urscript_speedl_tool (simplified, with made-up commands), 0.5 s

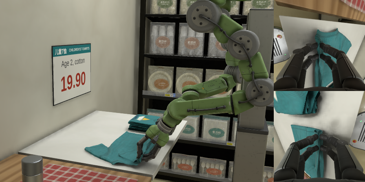R 131 504 1517, -52 83 18, 79 55 -26, 1, tips 18 -9 145, 18 7 144, -18 7 144, -18 -9 144. L 36 507 1230, -52 83 17, -79 -55 25, 0, tips 18 7 148, 18 -9 147, -18 -8 147, -18 8 148. Base. Camera 544, 1 19 98, 100 -3 0

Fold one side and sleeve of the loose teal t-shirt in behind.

right: speedl(in_tool([-0.001, 0.031, 0.013, 0.02, -0.01, 0.01]), a=5)
right: rq_move(255)
right: set_thumb([0.000, 0.000, 0.000])
right: set_index([0.000, 0.000, 0.000])
right: set_middle([0.000, 0.000, 0.000])
right: set_ring([0.000, 0.000, 0.000])
left: speedl(in_tool([-0.001, -0.031, 0.012, -0.03, 0.00, 0.00]), a=5)
left: rq_move(255)
left: set_thumb([0.000, 0.000, 0.000])
left: set_index([0.000, 0.000, 0.000])
left: set_middle([0.000, 0.000, 0.000])
left: set_ring([0.000, 0.000, 0.000])
set_base([0.000, 0.000, 0.000])
